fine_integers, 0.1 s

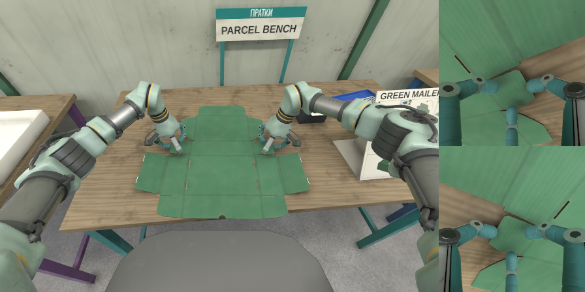R 611 -188 17, 0 21 -98, 1 98 21, 45, tips 0 -33 134, 26 14 133, -26 14 133. L 613 166 17, 0 -21 -98, 1 98 -21, 45, tips 0 33 134, 26 -15 133, -26 -15 133. Base. Head 0 48. Camera 107 0 588, 66 0 -75, 0 -100 0
61066,-18766,1717,127,31208,3270,4513,0,-3288,13402,2574,1422,13292,-2574,1423,13294,61260,16574,1730,-128,-31240,3288,4523,0,3280,13387,2568,-1455,13276,-2570,-1452,13276,0,0,0,-3,8379

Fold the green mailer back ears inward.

61005,-18076,3522,101,31217,3339,4256,0,-2736,13204,2603,1430,13304,-2603,1430,13305,61193,15857,3550,-158,-31224,3352,4177,0,2809,13226,2602,-1460,13251,-2603,-1458,13252,-8,10,3,2,8380
